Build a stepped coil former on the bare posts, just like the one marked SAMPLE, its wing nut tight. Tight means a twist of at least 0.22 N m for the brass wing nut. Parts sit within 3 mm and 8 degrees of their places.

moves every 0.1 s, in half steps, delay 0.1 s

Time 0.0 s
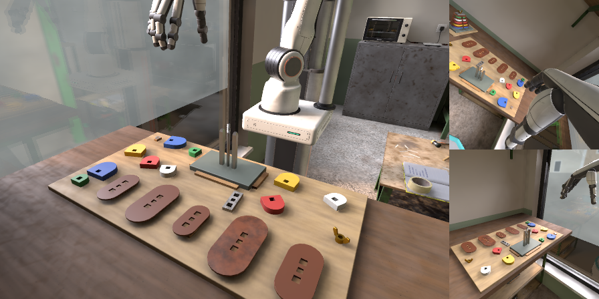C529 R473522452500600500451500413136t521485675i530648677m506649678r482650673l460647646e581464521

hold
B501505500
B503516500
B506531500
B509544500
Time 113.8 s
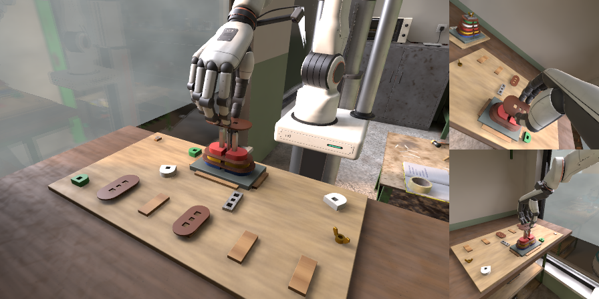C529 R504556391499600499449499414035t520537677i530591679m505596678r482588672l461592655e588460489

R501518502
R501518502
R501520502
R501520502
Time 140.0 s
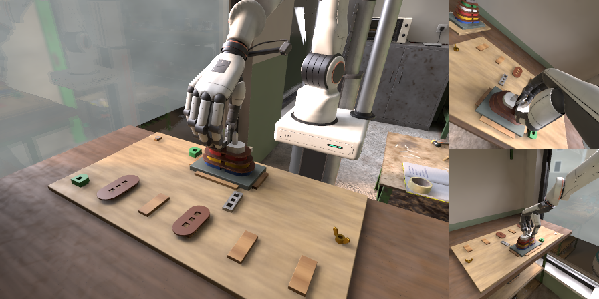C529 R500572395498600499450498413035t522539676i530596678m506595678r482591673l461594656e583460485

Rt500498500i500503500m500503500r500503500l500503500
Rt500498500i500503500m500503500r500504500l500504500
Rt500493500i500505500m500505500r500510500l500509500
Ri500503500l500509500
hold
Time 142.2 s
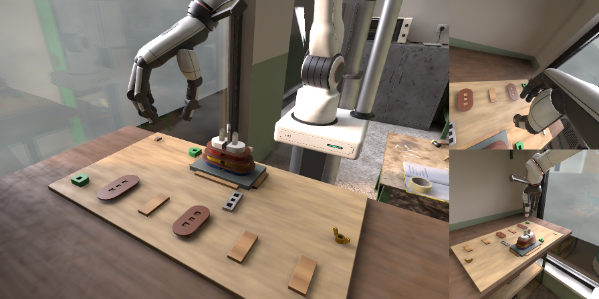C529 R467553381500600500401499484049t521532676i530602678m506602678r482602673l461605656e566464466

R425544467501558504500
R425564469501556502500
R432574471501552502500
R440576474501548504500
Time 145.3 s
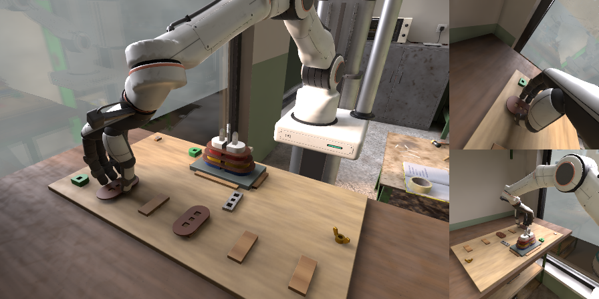C529 R441586369498600501414498550039t522536676i530598678m506597678r482597673l461601655e538495432

Rt500504500i500496500m500499500r500495500l500495500
Ri500496500r500495500l500495500
Rt500504500i500496500r500495500l500495500
Rt500505500i500496500r500495500l500495500
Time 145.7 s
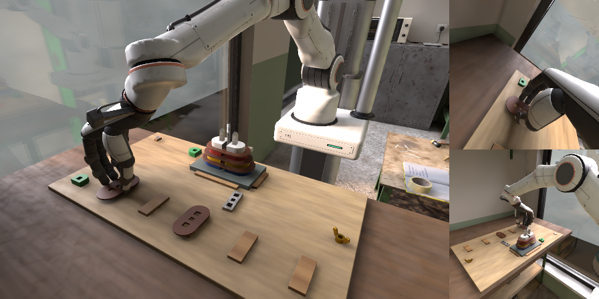C529 R441586369498600501414498550033t522539677i530592678m506595678r482590673l461595655e538495432

Ri500501500r500495500l500495500
Rt500505500r500495500l500495500
Rt500505498i499496499m500498499r500502500l500500501
Rt500510497i499493499m500496499r500503500l500502500
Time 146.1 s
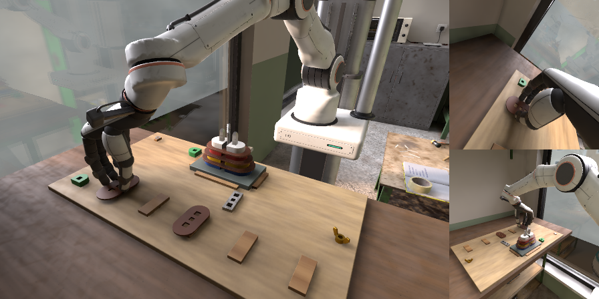C529 R441586369498600501414498551030t522542677i530593678m506595678r482583673l461587655e538495432

Rt501514496i499490498m500494498
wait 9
R501500502
R501494502
R503482503
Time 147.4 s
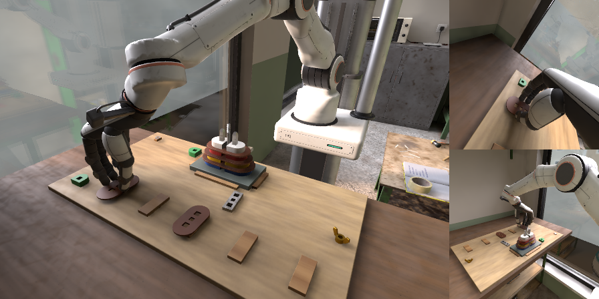C529 R441586369498600501414498551030t521542677i529592678m505595678r482587673l461590655e538495432

R510456504500494500500
R523432508500486500500
R540422514500472500500
R556420521500462500500
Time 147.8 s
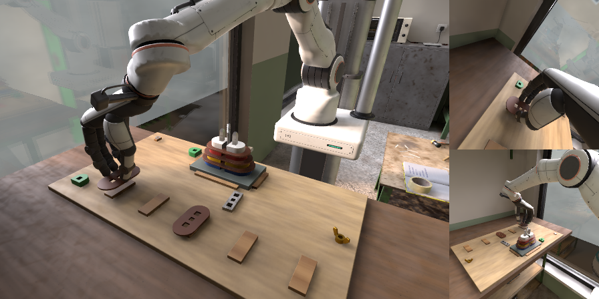C529 R443578370498600501411498546030t521542677i529591678m506595678r482587673l461590655e541490436

R566420525500454500500
R571422528499450498500
R576426530501448497500
R581440530501444497500
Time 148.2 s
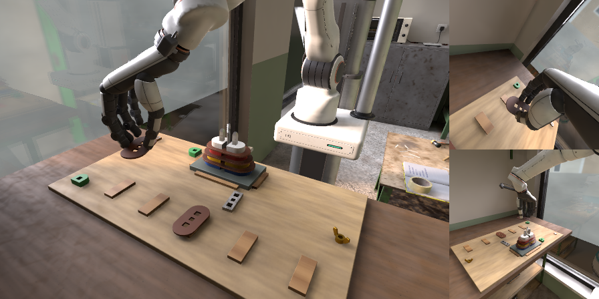C529 R457561375497600500401497514030t520542677i529591678m506595678r482587673l461590655e556472452

R588456532499438498500
R589478534499438498500
R586492533499438498500
R576498530499446496500
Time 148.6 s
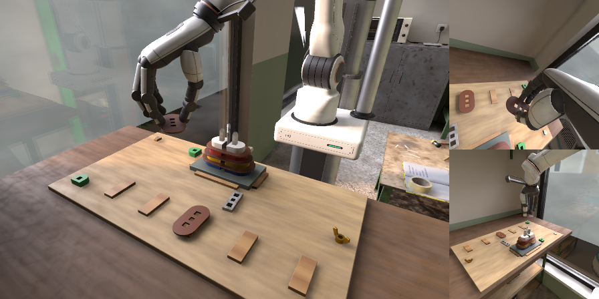C529 R478552382497600500407497462030t520542677i529591678m505595678r482587673l461590655e576461477

R569498528499450496500
R565498524499452496500
R563498522499456496500
R560498521500458496500
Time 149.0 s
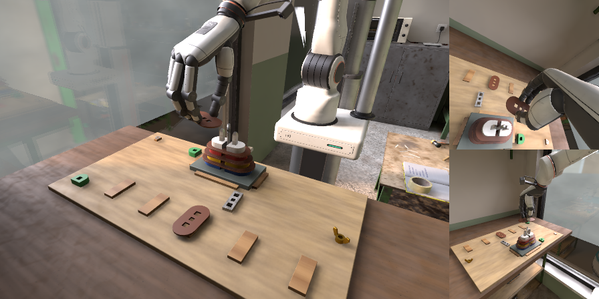C529 R492552387497600499426497433030t520542677i529591678m505595678r482587673l461590655e584460485

R550500519501464497500
R537502513499474496500
R520508507500486496500
R505512502500494496500
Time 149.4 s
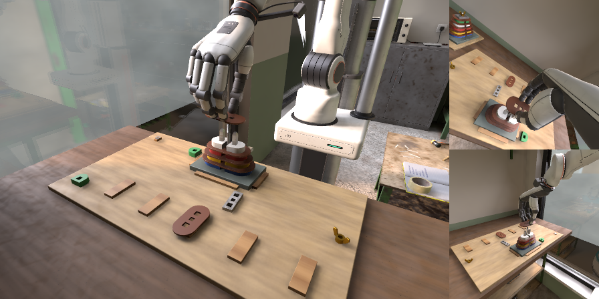C529 R504552392497600498447497415030t520542677i529591678m506595678r482587673l461590655e590460491

R500510500
hold
hold
hold
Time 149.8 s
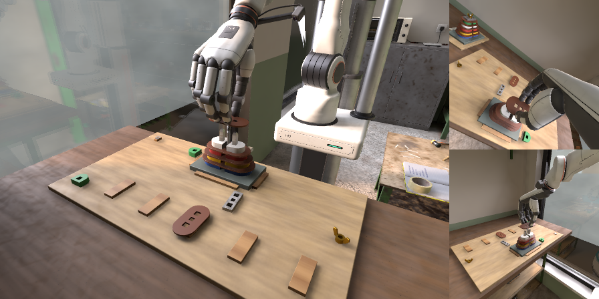C529 R504554392499600498449498414030t520542677i529591678m505595678r482587673l461590655e589460491

R500502500500498500500
R502506499500496500500
R502512499
R501518502
R501520502
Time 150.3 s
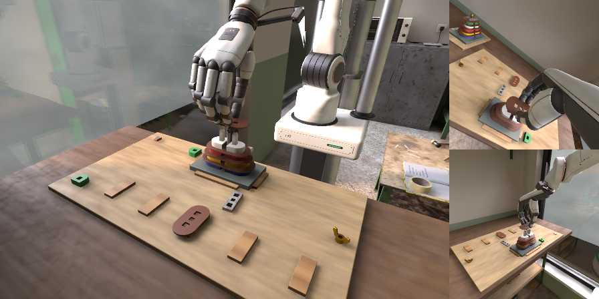C529 R504556391499600498450498413030t520542677i529591678m505595678r482587673l461590655e589460490

R501520502
R501520502
R501518502
R500518500
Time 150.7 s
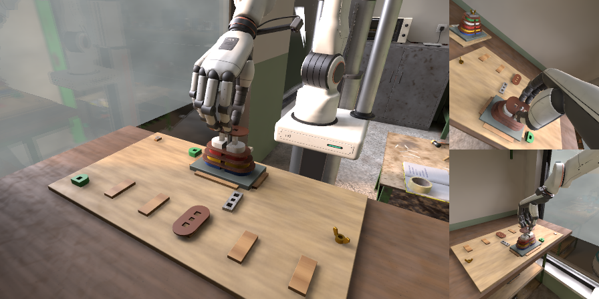C529 R504560392499600498450498413030t520542677i529591678m506595678r482587673l461590655e588460489

R500520500
R501522502
R501520502
R501516502
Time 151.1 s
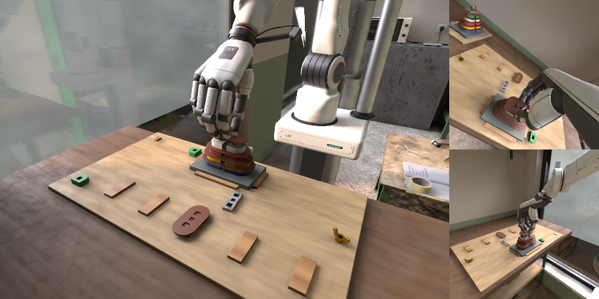C529 R504565392499600498450498413030t520542677i529591678m506595678r482587673l461590655e586460487

R500510500
R500506500
R501504502
R501502502
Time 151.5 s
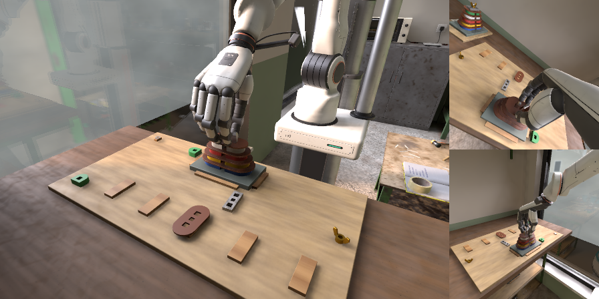C529 R504568391499600498450498413030t520542677i529591678m506595678r482587673l461590655e585460487

hold
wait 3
Rt502509497i500496498m500497498r500504500l500503500
Rt501498499i500504499m500502499r500510500l500509500
Rt501491500i500509500m500505500r500512500l500513500
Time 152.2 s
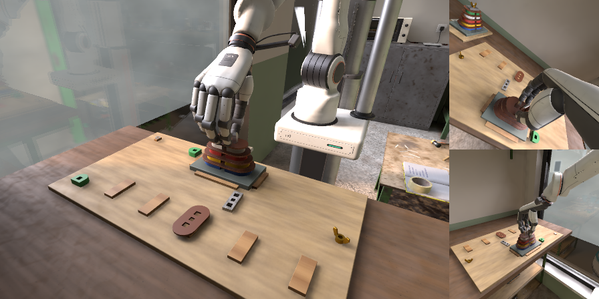C529 R504568391499600498450498413030t520542676i529591678m505595678r482588673l461591655e585460487

Rt501490500i500509500m500505500r500510500l500511500
Rt500489501r500506500
Rt500495501
Rt500499500
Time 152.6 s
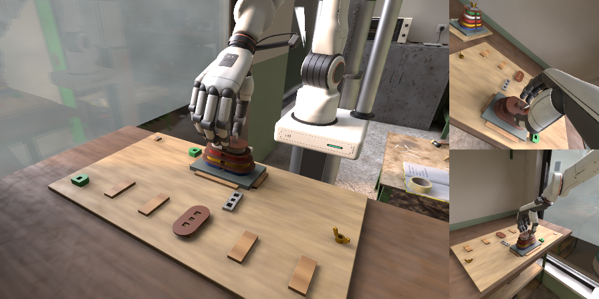C529 R504568391499600498450498413046t521533676i529600678m505600678r482601673l461604655e585460487

Rt500502500
hold
R500492500
R498474501
R496454501500502500500
R480438499500508500500
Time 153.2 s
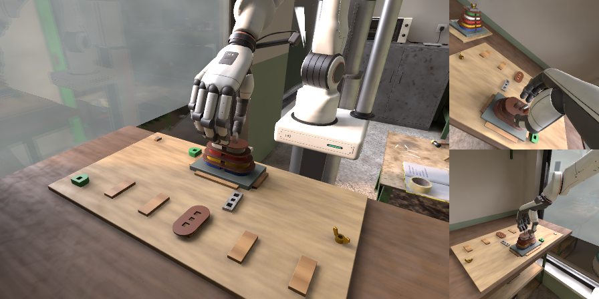C529 R504566391499600498450498413047t521532677i530601678m505601678r482602673l461604655e586460487

R461434494500518500500
R435454487502534499500
R412476483502546499500
R400492481502550499500
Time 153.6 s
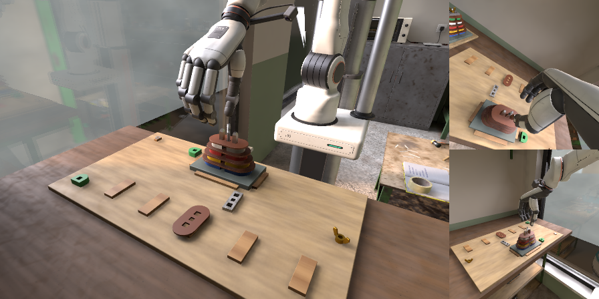C529 R493553390500600499434499425047t521532677i529601678m505601678r482602673l461604655e582460484

R396498483501552502500
R394500482501554504500
R387500480501556504500
R382502480501558504500
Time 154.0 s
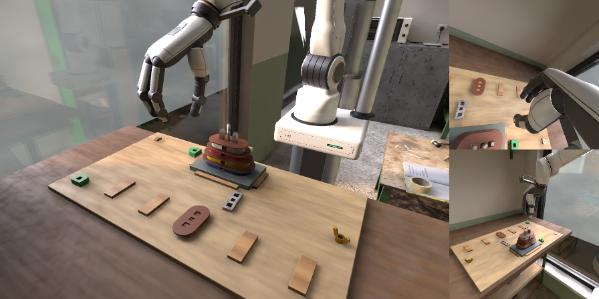C529 R470552385501600499410500457047t521532677i529601678m505601678r482602673l461604655e568462471

R380506481501560504500
R385520481501558504500
R396540483503552503500
R406554486503548503500
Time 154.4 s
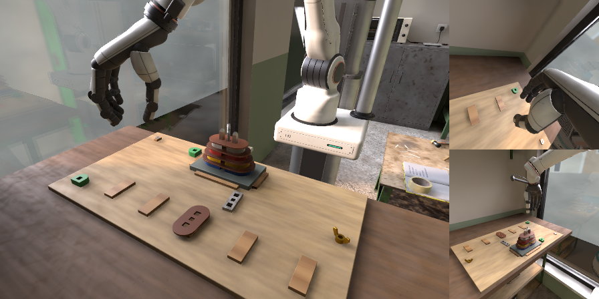C529 R448554381501600499400501495047t521532677i529601678m505601678r482602673l461604655e554470458

R416560488501542504500
R427560490500536504500
R434560490501534504500
R440566489501532502500
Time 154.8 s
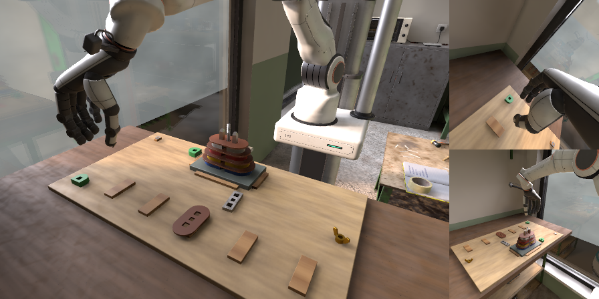C529 R427568378501600500405501531047t521532677i529601678m505601678r482602673l461604655e533492441

R447576491501528502500
R464564495501518502500
R486536497
R498510501
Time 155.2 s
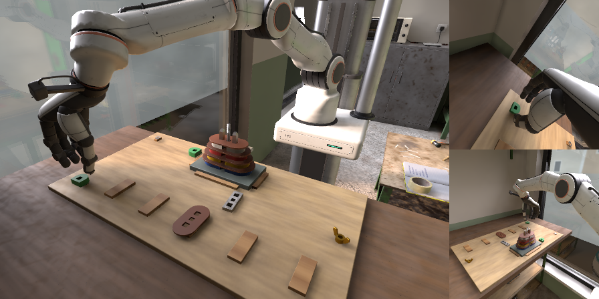C529 R417581376501600501412501547047t521532677i529601678m505601678r482602673l461604655e525508434

R503502501499500503500
hold
hold
Rt500501500m500499500r500499500l500499500
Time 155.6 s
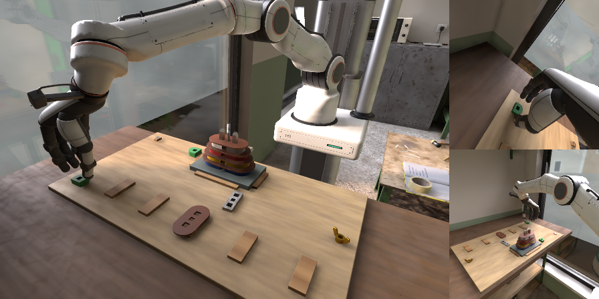C529 R417583376500600500412500547047t521532677i529601678m505601678r482602673l461604655e525508434

R501500502m500499500r500498500l500498500
R500502500t500506499i500498500
R500504500t500501500m500499500
R502504499500502500500t500504499i500499500m500499500
R502506499t500498500i500501500
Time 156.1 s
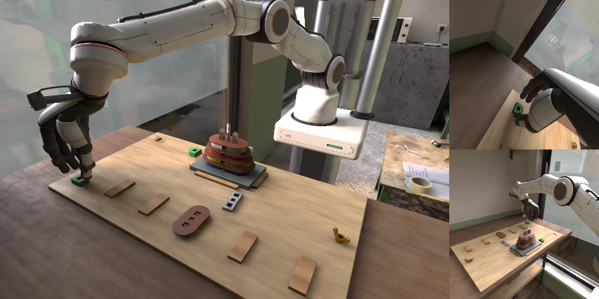C529 R417584376500600500412500547042t521536676i529599678m506599678r482600673l461603655e525509433

R502508499i500499500
R503510501t500498501
R503510501
R501508502
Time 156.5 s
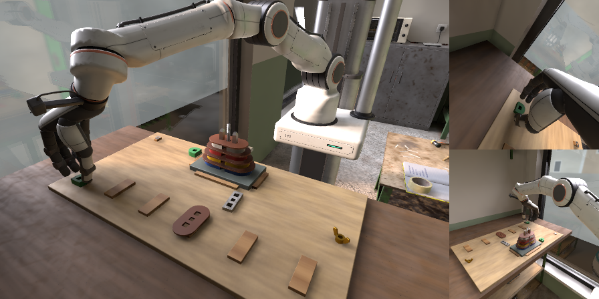C529 R417586375500600500412500548043t521534676i529598678m506599678r482600673l461603655e524510433

R501506502
R503504501
R503504501
R503504501
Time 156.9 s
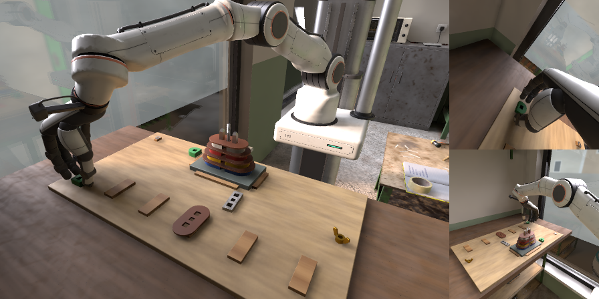C529 R417588375500600500412500548043t521535677i529598678m506599678r482600673l461603655e524511433

R501504502
R501504502
R503498501
hold
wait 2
